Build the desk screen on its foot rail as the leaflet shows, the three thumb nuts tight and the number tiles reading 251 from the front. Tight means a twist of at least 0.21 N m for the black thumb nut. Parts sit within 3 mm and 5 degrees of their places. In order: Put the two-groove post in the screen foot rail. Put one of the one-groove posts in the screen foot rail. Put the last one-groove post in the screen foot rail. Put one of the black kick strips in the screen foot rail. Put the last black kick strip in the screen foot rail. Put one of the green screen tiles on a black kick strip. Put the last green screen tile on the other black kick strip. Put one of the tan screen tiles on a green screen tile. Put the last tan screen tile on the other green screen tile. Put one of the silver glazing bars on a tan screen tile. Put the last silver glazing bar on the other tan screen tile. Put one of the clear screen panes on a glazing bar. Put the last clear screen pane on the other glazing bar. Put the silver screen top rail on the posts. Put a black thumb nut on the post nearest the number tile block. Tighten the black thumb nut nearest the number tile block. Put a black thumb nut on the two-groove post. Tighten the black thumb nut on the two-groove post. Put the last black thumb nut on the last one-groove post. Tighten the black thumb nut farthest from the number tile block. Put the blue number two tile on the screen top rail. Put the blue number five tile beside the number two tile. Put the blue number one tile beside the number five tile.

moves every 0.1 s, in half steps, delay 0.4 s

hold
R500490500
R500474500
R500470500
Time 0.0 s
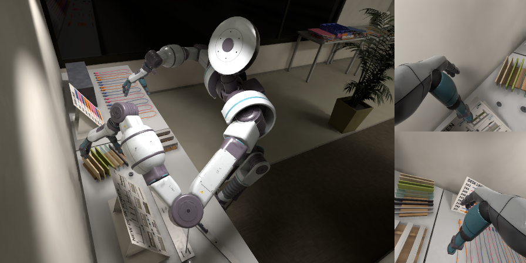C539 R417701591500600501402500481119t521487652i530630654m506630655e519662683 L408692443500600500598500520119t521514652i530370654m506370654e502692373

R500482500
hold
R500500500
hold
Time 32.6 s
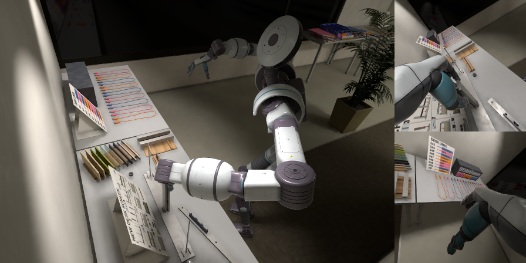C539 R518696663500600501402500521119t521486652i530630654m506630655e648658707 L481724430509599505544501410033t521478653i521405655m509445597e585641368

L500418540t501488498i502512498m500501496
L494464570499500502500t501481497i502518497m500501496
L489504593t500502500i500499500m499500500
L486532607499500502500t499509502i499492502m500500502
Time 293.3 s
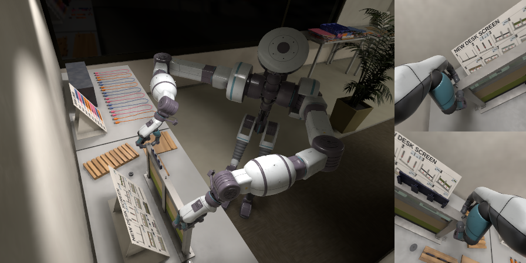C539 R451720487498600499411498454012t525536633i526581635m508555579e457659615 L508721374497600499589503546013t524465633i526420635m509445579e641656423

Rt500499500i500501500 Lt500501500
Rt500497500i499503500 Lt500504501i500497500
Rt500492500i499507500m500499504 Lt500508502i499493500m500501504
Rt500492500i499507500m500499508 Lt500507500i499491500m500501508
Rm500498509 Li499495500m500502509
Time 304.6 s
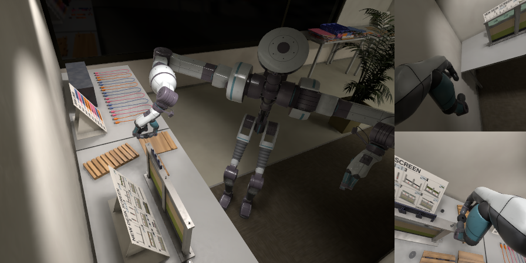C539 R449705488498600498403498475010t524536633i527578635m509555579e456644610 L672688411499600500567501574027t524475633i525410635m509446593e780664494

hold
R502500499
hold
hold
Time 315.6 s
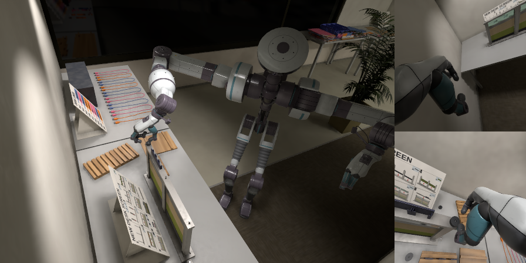C539 R446715490499600500402499478018t517531633i525585635m508555593e456642609 L671688411499600500567501574027t524475633i525410635m509446593e780664493

R552506500t504503498e500490485
R543500525t498500500
R510494535
R489498537
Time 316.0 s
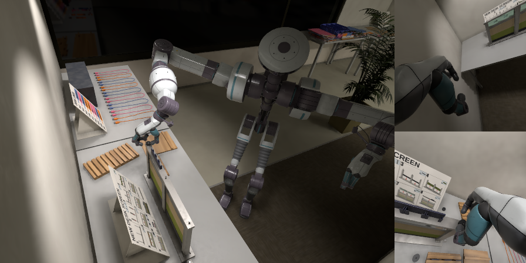C539 R448715482499600499402499478019t526530633i525585635m508555593e457632599 L673688411499600500567501574027t524475633i525410635m509446593e780664494

R489502535t498500500
R497504538
R500502537i500496499
R474502520
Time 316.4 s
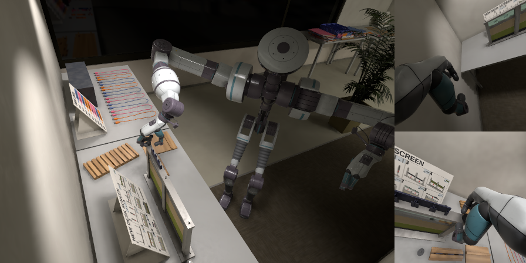C539 R454715486499600499402499478020t525531633i526588636m508555593e456638604 L672688411499600500567501574027t524475633i525410635m509446593e780664494

R445500497i500496499
R456500477i500499500
R491500467i500501500
R513500464
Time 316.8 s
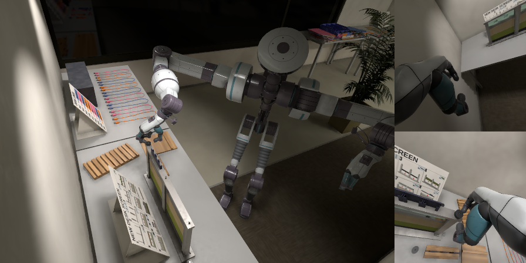C539 R452715493499600499402499478019t524531633i525586635m508555593e456651613 L672688411499600500567501574027t524475633i525410635m509446593e780664494

R512500460t506500501
R503502455
R492504451t511502499
R487508464t511504498
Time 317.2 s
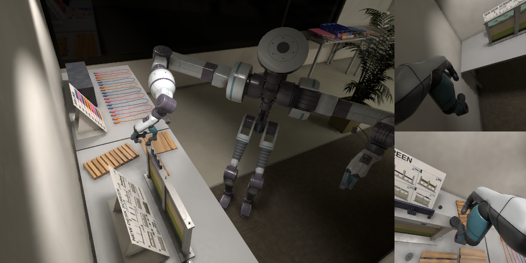C539 R446715490499600500402499478018t517531633i526584635m508555593e456642608 L672688411499600500567501574027t524475633i525410635m509446593e780664493

Rt505504497
Rt499500499
R502496506t496499500
R503496503500500500500
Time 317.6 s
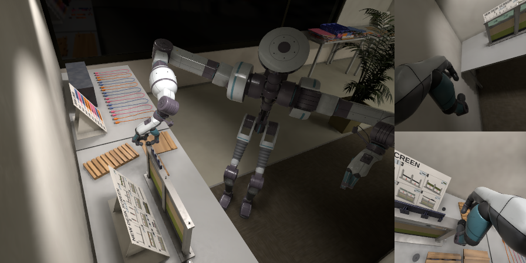C539 R448715482499600499402499478019t525530634i526585635m508555593e457631598 L673688411499600500567501574027t524475633i525410635m509446593e780664494

R501500497
hold
R517502504
R553500513e499504503
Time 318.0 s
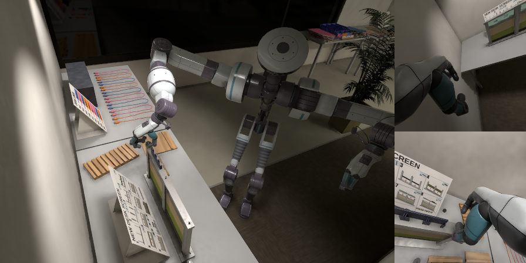C539 R447715482499600499402499478018t525531633i526585635m508555593e457631598 L672688411499600500567501574027t524475633i525410635m509446593e780664494

R559498521
R527498528
R493500531
R483504533
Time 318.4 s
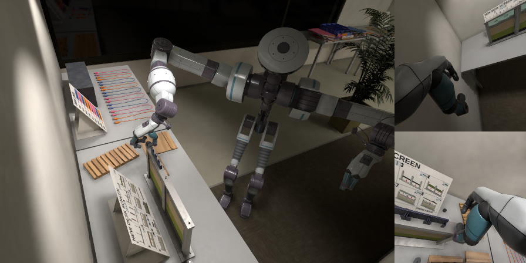C539 R449716482499600500402499479018t525531633i526585635m508555593e457631599 L672688411499600500567501574027t524475633i525410635m509446593e780664494

R491504541i499498500
R501502545
R489500531
R455502506i500497500
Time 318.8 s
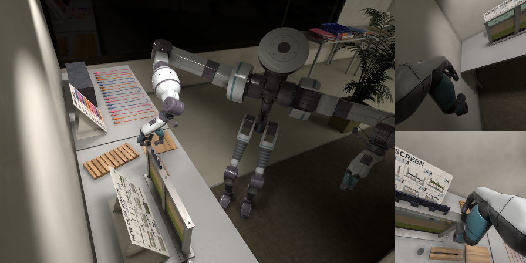C539 R454715486499600499402499478019t524531633i526587635m508555593e456638605 L672688411499600500567501574027t524475633i525410635m509446593e780664494

R445502482
R472502470i500500499
R505500465i500501500
R513498464
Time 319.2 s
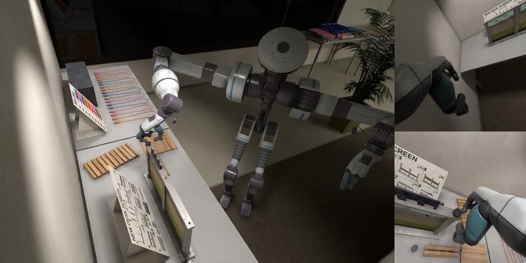C539 R451715494499600499402499478019t524531633i525585635m508555593e456650613 L672688411499600500567501574027t524475633i525410635m509446593e780664494

R506498458t508501500
R495500452t509503499
R506504463t508504498
R541506489t504505497
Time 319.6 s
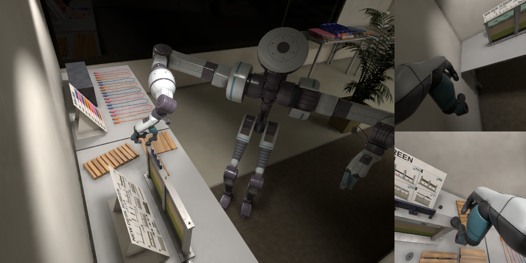C539 R447715489500600500402500478020t517530634i525585635m508555593e456639607 L672688411499600500567501574027t524475633i525410635m509446593e780664494

R554502516t499501500e500506504
R526494532t497499501
R495496535
R485500532t498499500
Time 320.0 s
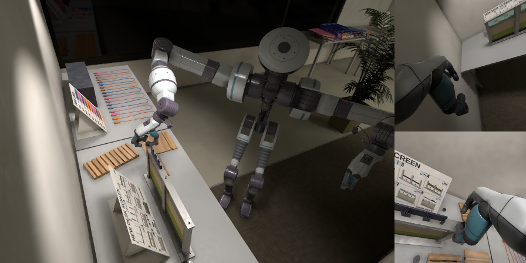C539 R449716481499600500402499478018t527532633i525585635m508555593e457630598 L672689410499600500567501574027t524475633i525410635m509446593e780664494

R493504535i500497499
R502502540i500496499
R489502531i500496499
R454502509
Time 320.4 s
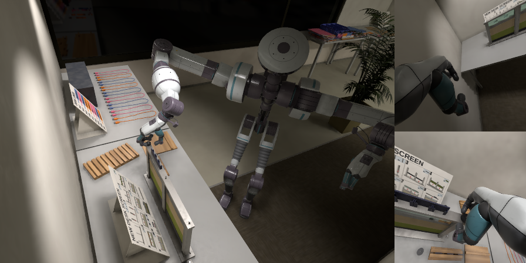C539 R454715487499600499402499478020t525531634i526588636m508555593e457637605 L672688411499600500567501574027t524475633i525410635m509446593e780664494

R444502486
R475502471i500501500
R507500465
R515500463t504501500
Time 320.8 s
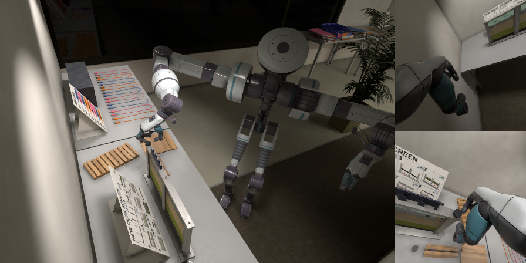C539 R451715493499600499402499478018t524531633i525584635m508555593e457650613 L672688411499600500567501574027t524475633i525410635m509446593e780664494

R506500458t508501500
R494502455t510502498
R507506465t508503498
R540506487t505505497e501480476
